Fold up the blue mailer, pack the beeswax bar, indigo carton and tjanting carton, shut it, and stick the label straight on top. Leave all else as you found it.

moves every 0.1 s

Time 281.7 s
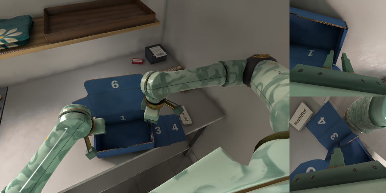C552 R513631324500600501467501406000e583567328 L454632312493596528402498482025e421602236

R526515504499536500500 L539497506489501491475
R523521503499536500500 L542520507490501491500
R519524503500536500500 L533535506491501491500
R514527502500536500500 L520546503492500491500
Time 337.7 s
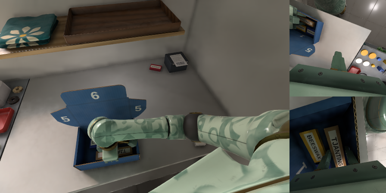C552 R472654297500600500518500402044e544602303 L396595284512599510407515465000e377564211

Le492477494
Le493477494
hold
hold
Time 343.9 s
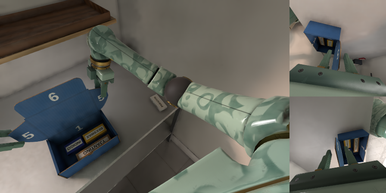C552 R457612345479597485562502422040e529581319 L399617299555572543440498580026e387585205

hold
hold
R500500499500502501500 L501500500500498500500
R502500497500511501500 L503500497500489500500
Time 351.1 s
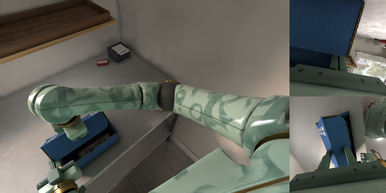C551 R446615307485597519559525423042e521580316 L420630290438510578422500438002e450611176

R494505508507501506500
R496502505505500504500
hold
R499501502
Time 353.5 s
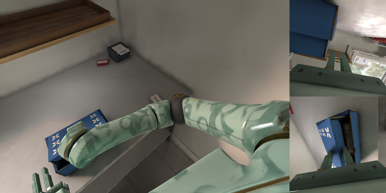C552 R447628304465581546550558435032e530591312 L418626275439511578421501438016e445604161

R505515495502500502500
R507506493493500495500
R507502492487500490513
R504504493485500488500
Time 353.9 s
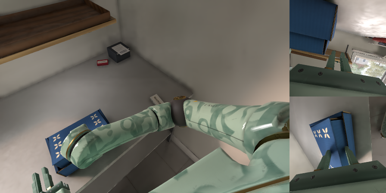C552 R450631302469586540552550431045e531592311 L418626275438510578422501438016e445604162

R503507495485500488535
R504509494485500489500
R504508495487500490521
R502509497489500491500
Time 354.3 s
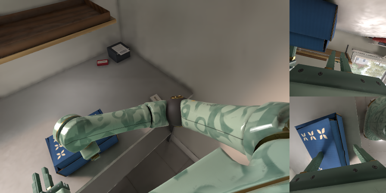C551 R451634299486597519559524423096e528591310 L418626275438510578422501438016e445604162

R500510500492500494500
R499512501
R500512500
R501510500
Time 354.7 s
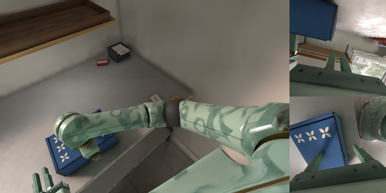C551 R451638299489598514560518422096e527591309 L418626275438510578422501438016e445604162

R501508500
R501507500
R501506500
R501506500499500499500
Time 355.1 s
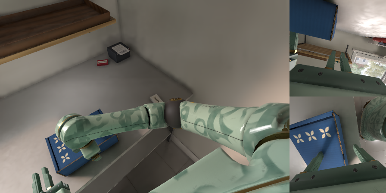C551 R451640300488598515560519422096e527592309 L418626275438510578422501438016e445604162

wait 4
L499500500
hold
hold
L499500501
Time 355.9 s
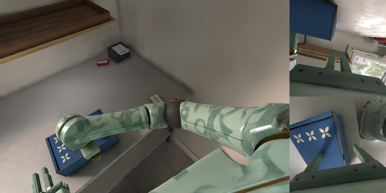C551 R451640300488598515560520422096e527592309 L418626275438510578422501438016e445604162

hold
R501502500
R501484500
R502463502499502499500
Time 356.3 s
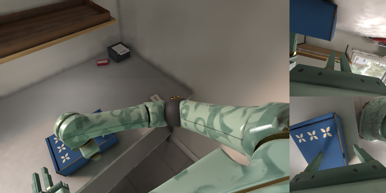C552 R451638299489598515560518422096e527591309 L418627275438511578422501438016e445604162

R508456513502512502500
R516464525504523506500e513489517 L500498499
R523479536505529509500e526496515 L500498499
R528491542506531510500e533501512 L500498499
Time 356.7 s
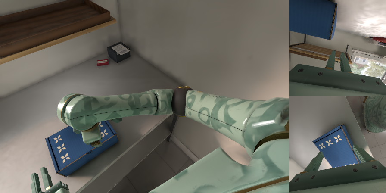C552 R457623308486597522535526410096e532587316 L418626275438511578422501438016e445604161

R530500544506531510500 L500498499
R530503544505530511500 L499498499
R531505543505529513500 L499498499
R531506543505528514500 L499498499
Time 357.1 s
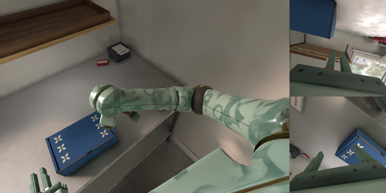C552 R469624327483592536489534407096e548589319 L417626274438511578422501438016e445604161

R531506542505528515500 L500497499
R531506541504527516500 L500497499
R532507541504526517500 L499498499
R532507541504526517500 L499498498
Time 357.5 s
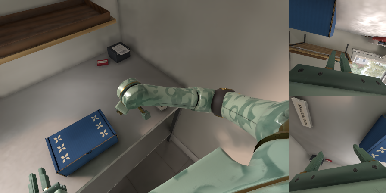C552 R484627347479584550442531425096e565590318 L417625274438510578422501438016e445603160

R532507540504526518500
R533507540504525519500 L500498499
R533507540503524520500e533496492 L500498499
R533507540503524522500e530495491 L500498499
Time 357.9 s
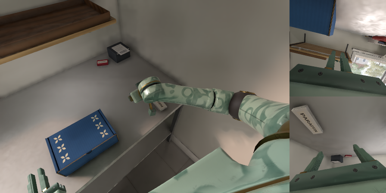C552 R498630364477575562413512453096e579590314 L417624273438511578422501438016e445603160

R534507539503523522500e528496490 L499498499
R534507538503522523500 L499498499
R534506539503521524500 L499498498
R532505536503519523500
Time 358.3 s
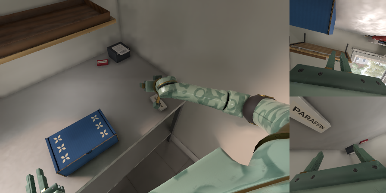C552 R510633378475566571403486479096e589589310 L417623273438511578422501438016e444603159

R521503522502512514500 L500499499
R508501507 L500499500
hold
R499500499500500500500
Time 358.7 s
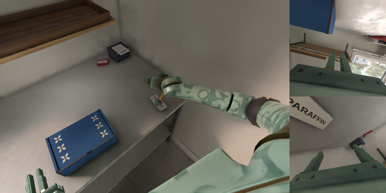C552 R516634384475562575404474489096e592589307 L416623273438511578422501438016e444602159

B500500501
B503497508
B509493522
B515489539
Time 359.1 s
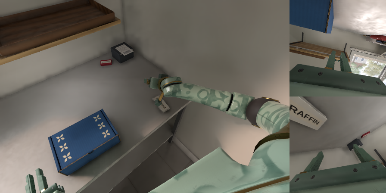C551 R516634384475561575404474489096e593589306 L416623273438510578422501438016e443603160

B521486554
B525483564
B527481570
B528480572
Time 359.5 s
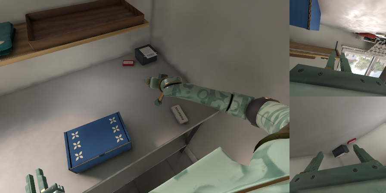C552 R516634384475562575404474489096e592589307 L416623273438510578422501438016e444602159

B527481570
B525483563
B520486552
B515489538
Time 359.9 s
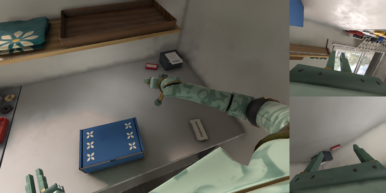C552 R516634384475562575404474489096e593589305 L417623273438511578422501438016e443602159

B508493522
hold
hold
hold
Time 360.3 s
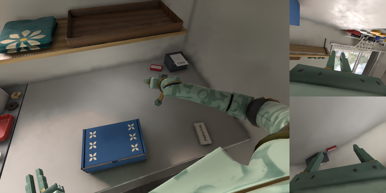C551 R516634384475562575404474489096e592589308 L416623273438510578422501438016e444602160

hold
hold
R518501506501507510489
R536503513502514520478
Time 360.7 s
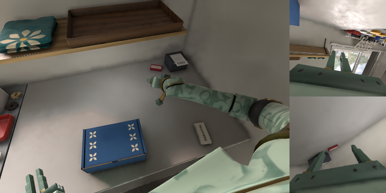C552 R520634385474559577406465495074e593589306 L417623273438511578422501438016e445602159

R543503521502517525500
R541500528502516526489
R538498531502515526500e507503489
R538498532502514526489
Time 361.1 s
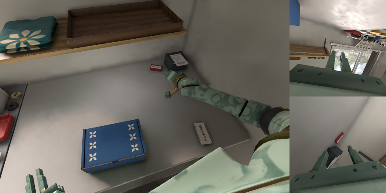C552 R537634397473547584427433513052e599590299 L417623273438511578422501438016e444602159

R538498533502513527500
R538499531501513527489
R539499528501512527500
R540502525502511528489
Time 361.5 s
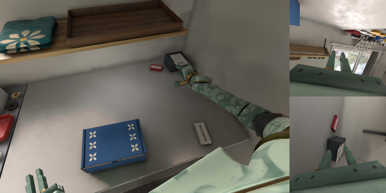C552 R553634410472535589461411523030e597594297 L416623273438511578422501438016e444602159

R536508519502510528500
R527512513502508527500
R514508506501505517500
R505503502
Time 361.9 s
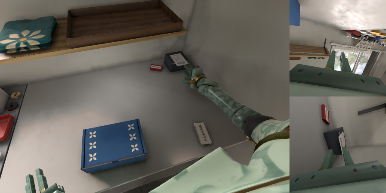C552 R563638414471524593493403523030e591598297 L416623273438511578422501438016e444602159

R500499500500501501500
hold
hold
hold
hold
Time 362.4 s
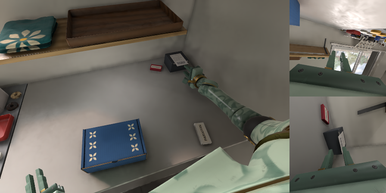C552 R563638414472524593493403523030e590598297 L416623273438510578422501438016e444602159

R497500515
R493500528500499500500
R492499531
R494499524
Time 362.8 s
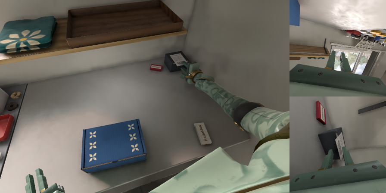C552 R560638424471524593493403523030e584594307 L417623273438511578422501438016e444602159

R497499513
hold
R500500500
hold
hold
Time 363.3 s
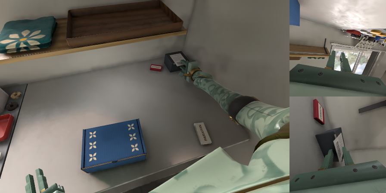C552 R560638427471524593493403523030e580592311 L416623273438510578422501438016e444602159

R500500500500500500470
hold
hold
hold
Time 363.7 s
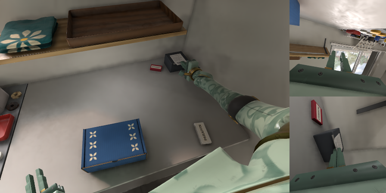C551 R560637427471523593493403522000e580592312 L417623273438510578422501438016e445602160

hold
hold
hold
R501500496
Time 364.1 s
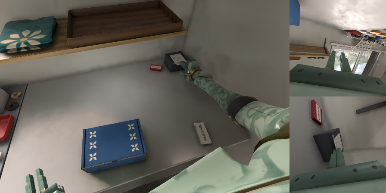C551 R560636427471522593493402521000e580592312 L416623273438510578422501438016e444603160

R503492492
R505480484
R506471477
R507472472
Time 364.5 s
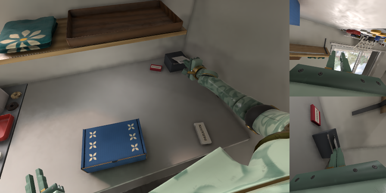C551 R562628420471524593493403523000e591593304 L416623273438510578422501438016e444602160

R508477471
R506485480
hold
R500499500
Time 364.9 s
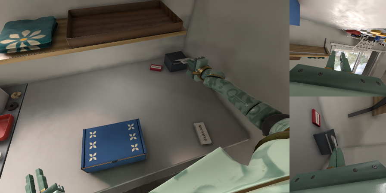C551 R564623413471524593493403523000e600592295 L416623273438510578422501438016e444602159

hold
R497499498 L500501501499500500500
R480496489500496500500 L498510507493501500500
R461495480500492500500 L495520515486502499497
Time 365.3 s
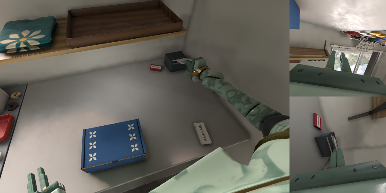C551 R558622411468524591492403523000e600593294 L416626275439516578421497439016e444603160

R451494475500491500500e501503493 L494523520482502499500
R449495473500491500500 L495522522481503499497
R451495472500490500500 L495520523481504499500
R451496471500490501500 L495518524482505498500e481511530
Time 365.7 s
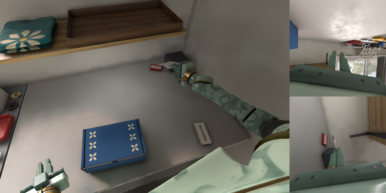C552 R538620399456525586489403522000e600595292 L413635285443536574418483445012e441608171

R452496470500490501500 L495515524482505498500e480510532
R452497469500490500500 L495513525482505498500e482509535
R453497469501490500500 L496510527482506498500
R453498469501490501500 L497507527482506497497
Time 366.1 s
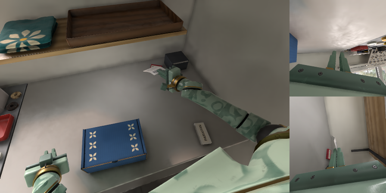C552 R517619386444524580487403520000e597598289 L411640296449555566414472458012e434612185

R453498468500490501500 L497503527483507497500
R454498467500490500500 L497500527483507497500
R454499467501490501500e489506501 L498497526483508496500
R455500467501490501500e487506502 L499494526484508496500
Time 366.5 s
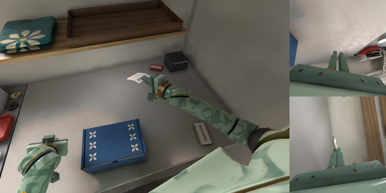C552 R500619374435523572485403518000e592602289 L410640306457571557410467472008e431614203

R455499466500490501500 L499491525484508496500
R455500465500490501500 L500489524484509496500
R456500465501490501500 L500487523485509495503
R456500465501490501500 L501486523485509495503
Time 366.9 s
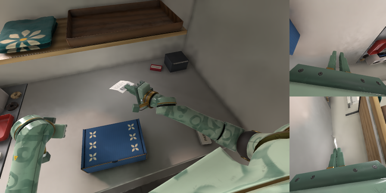C552 R479619358424521562484402514000e584605288 L410635317470586542405469494011e430611223

R457501464501490500500 L501484522485510495496
R457501464501490500500e480506502 L501483520485510495500
R457501463500490501500e479505502 L501481519486510494500
R458501463500490502500e477506500 L502480519487510494495
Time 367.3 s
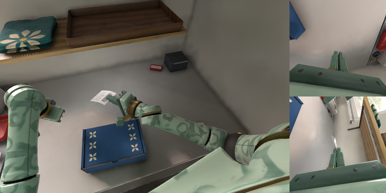C552 R463620345417520552483402511000e575609288 L410629325481594528404477512004e431603242

R458502463501490501500e475506498 L502479518487511493500
R458503463501491501500e474505498 L502479517487511493500
R459502462501491501500 L502478517488511493500
R462502464501491501500 L502479515489510493500
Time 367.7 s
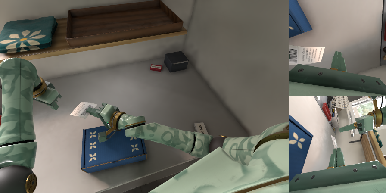C552 R443621327410518539484402507000e564611286 L411619333495599510406492533000e430589259

R476501477501494501500 L502485509493506495500
R492501491500497500500
hold
R501499500
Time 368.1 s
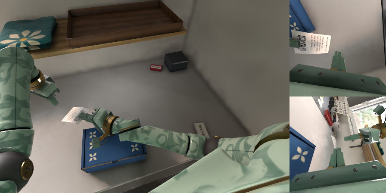C552 R439622323408518536484402506000e560612286 L411617335499600506407497536000e430582264

hold
L500500500500500500500
B499501498
B497505492
